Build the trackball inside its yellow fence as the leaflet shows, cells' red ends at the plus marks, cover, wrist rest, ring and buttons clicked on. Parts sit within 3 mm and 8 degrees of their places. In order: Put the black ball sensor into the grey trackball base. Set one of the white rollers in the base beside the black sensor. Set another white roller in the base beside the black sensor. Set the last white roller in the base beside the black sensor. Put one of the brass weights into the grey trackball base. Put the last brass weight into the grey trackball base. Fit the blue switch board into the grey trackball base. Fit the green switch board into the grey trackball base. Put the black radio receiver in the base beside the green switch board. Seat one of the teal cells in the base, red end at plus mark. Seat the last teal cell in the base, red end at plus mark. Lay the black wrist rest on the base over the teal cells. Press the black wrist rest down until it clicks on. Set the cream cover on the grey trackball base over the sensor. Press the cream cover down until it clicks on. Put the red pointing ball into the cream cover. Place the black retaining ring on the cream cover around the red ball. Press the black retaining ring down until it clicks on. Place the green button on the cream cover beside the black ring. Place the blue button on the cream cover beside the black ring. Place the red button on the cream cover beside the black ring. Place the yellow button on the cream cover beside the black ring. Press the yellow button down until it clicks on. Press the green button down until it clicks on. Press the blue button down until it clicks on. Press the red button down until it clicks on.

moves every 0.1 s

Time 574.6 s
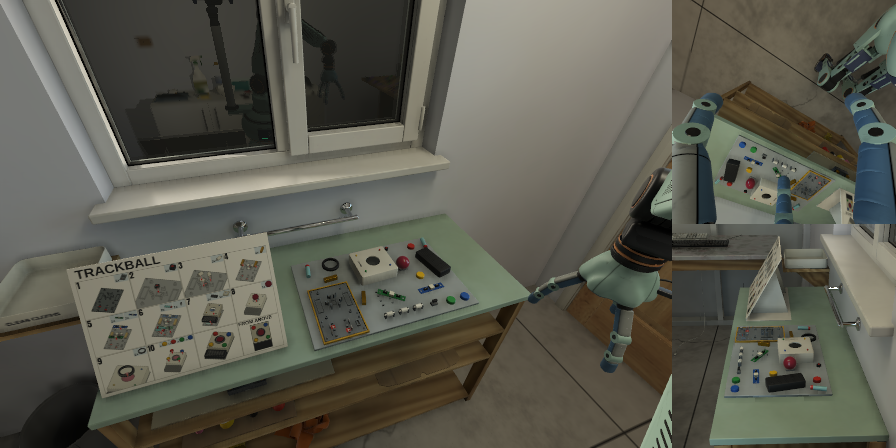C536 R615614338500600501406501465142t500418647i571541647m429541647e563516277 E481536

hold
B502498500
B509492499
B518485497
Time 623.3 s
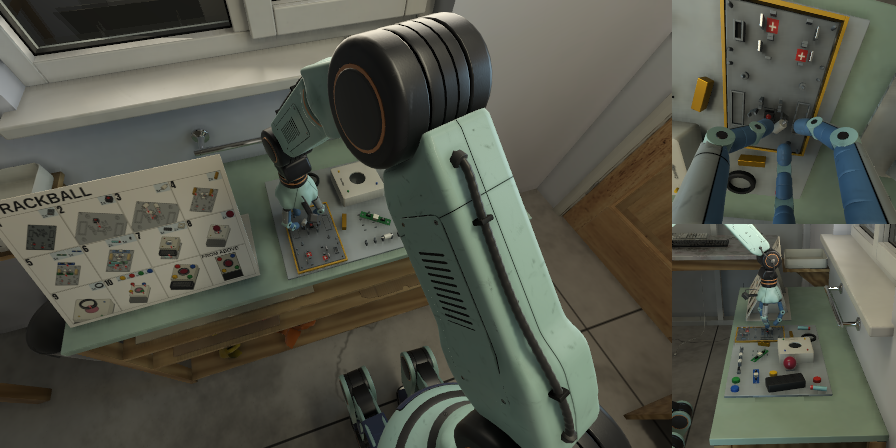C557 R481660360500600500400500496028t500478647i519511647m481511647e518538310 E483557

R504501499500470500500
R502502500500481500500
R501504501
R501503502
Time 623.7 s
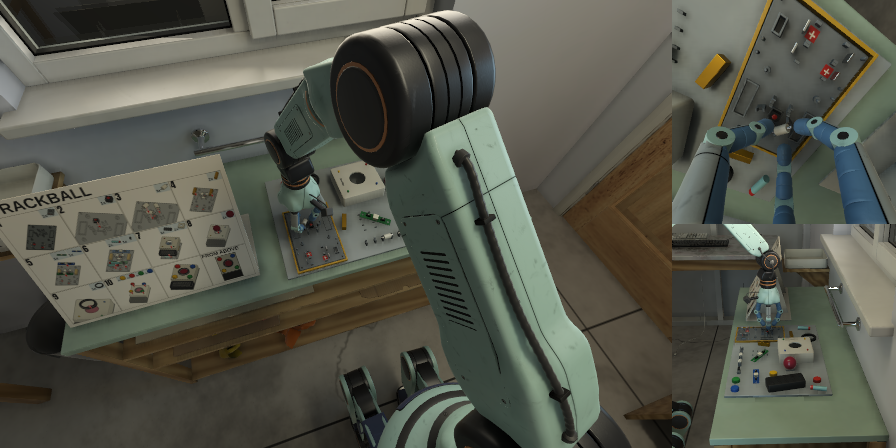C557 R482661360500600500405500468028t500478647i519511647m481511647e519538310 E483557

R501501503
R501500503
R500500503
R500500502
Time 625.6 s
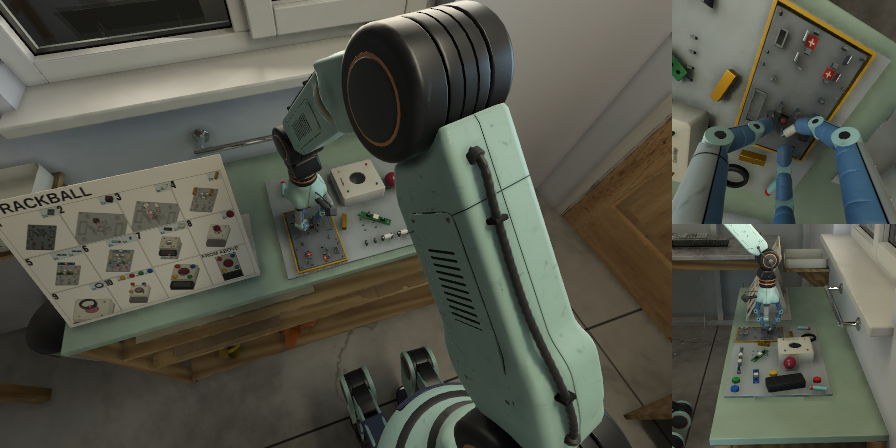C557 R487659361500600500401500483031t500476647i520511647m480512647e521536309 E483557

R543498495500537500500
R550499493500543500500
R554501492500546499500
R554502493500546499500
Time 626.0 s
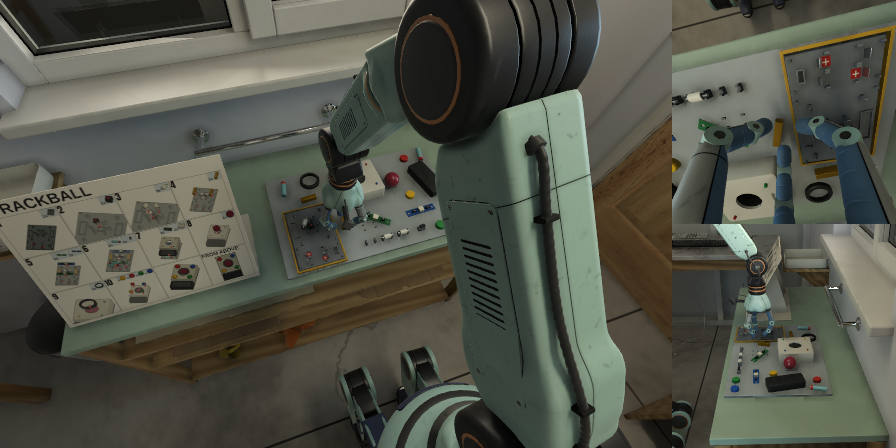C557 R509659358500600501412500547032t500476647i521512647m479512647e531530308 E483557

R554502493500547499500
R552502493500545500500
R548504494500542500500
R535505496500531499500
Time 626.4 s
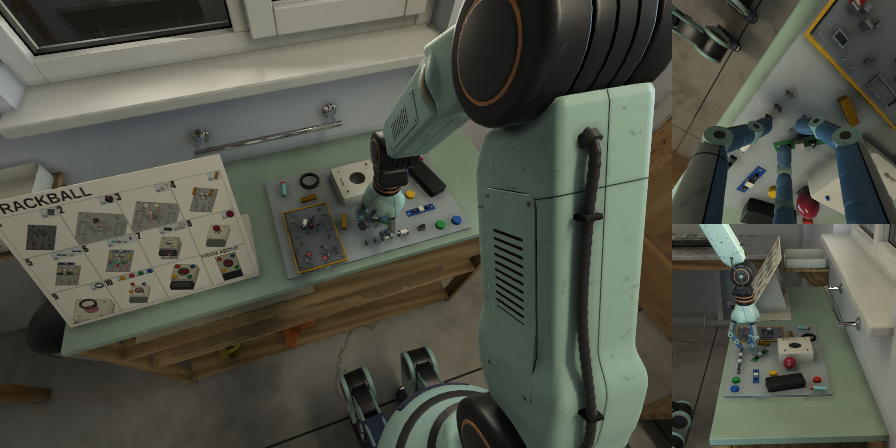C557 R529660356499600501453499588032t500476647i521512647m479512647e541527307 E483557

R522506497499519499500
R510506498499509499500
R503504500
R500502500
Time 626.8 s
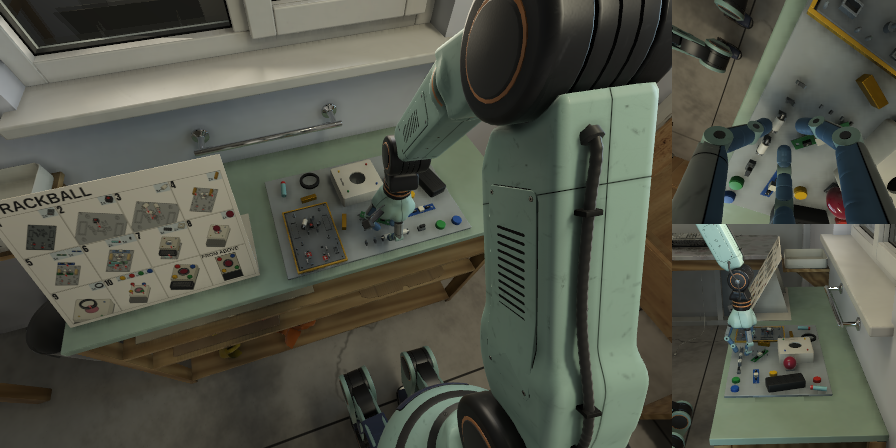C557 R535662355500600500470500595032t500476647i521512647m479512647e543527308 E483557

hold
hold
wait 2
R499502500
R499504499501499500500
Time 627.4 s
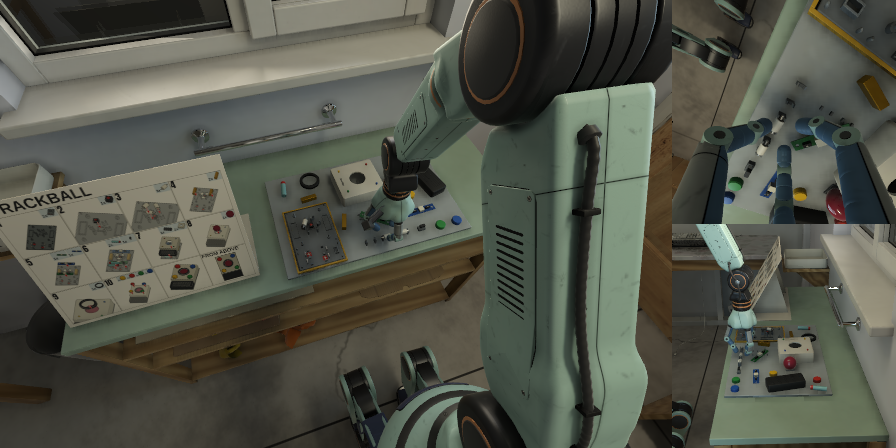C557 R535663355500600500469500595032t500476647i521512647m479512647e543528309 E483557

R500506499
R500508499
R500508500
R500506500
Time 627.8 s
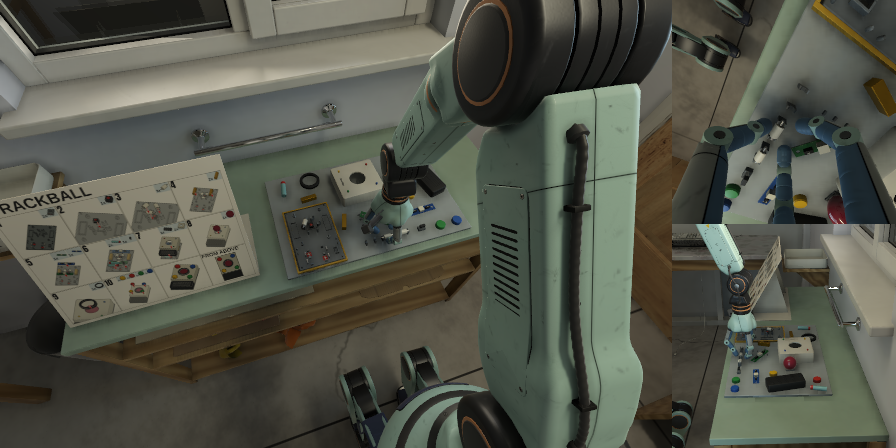C557 R535666355500600501468500595032t500476647i521512647m479512647e542529310 E483557

hold
hold
hold
Rt500505500i495498500m504497500
hold
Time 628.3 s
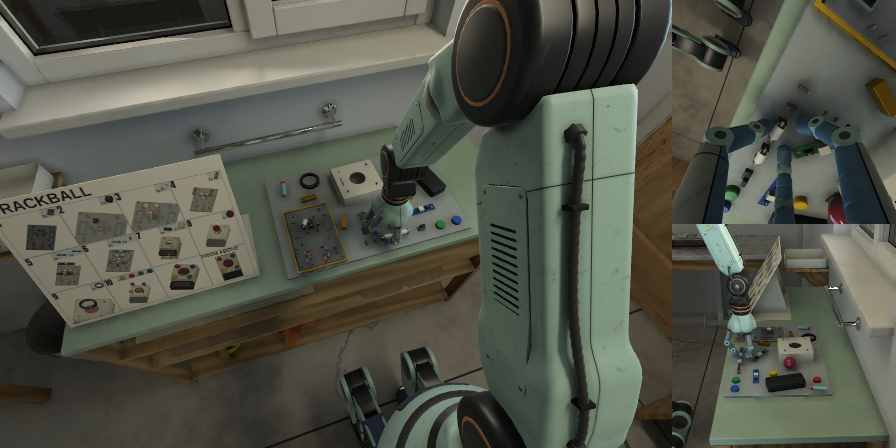C557 R535666355500600501468500595028t500478647i519511647m481511647e542530311 E483557

Rt500505500i495497500m505497500
Rt500500499i495497500m505497500
Ri495497500m505497500
Ri495497500m505497500
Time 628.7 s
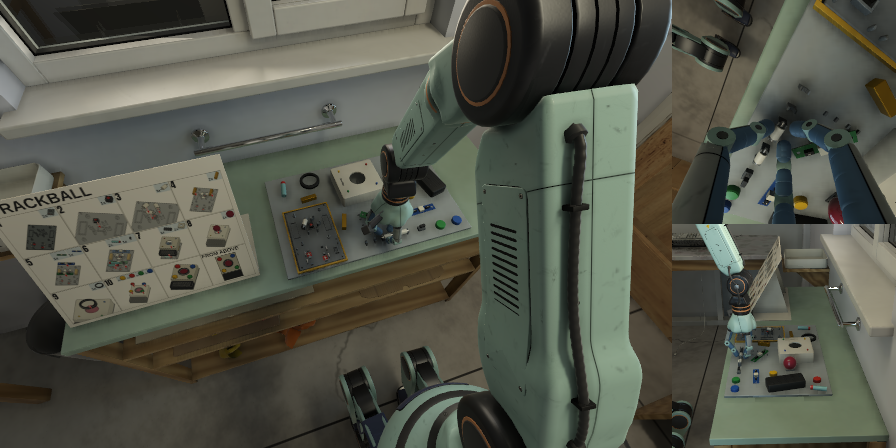C557 R535666355500600501468500595019t500479646i513508647m486508647e542530311 E483557

Ri495497500m505497500
Rt500499501i495497500m505497500
Ri495497500m505497500
Ri495497499m505497499
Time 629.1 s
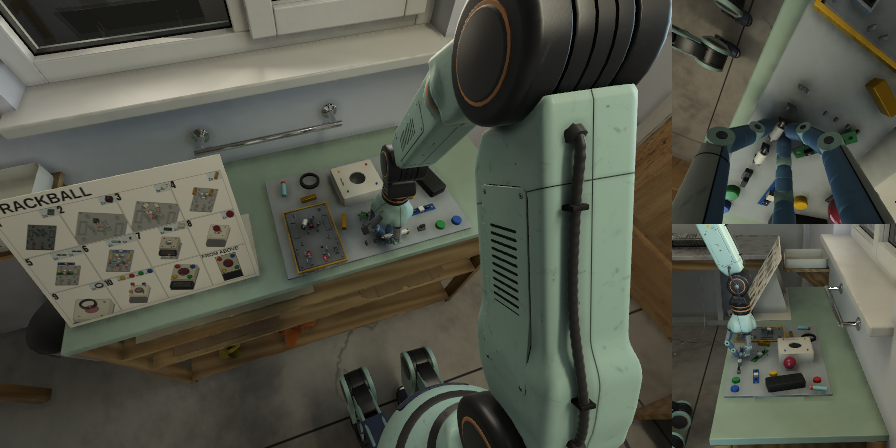C557 R535666355500600501468500595012t500478647i508505647m492505647e542530311 E483557

Ri495497499m505497499
Rt500505498i495497497m504498497
Rt500507497i494497496m506497496
Ri494497496m506497496
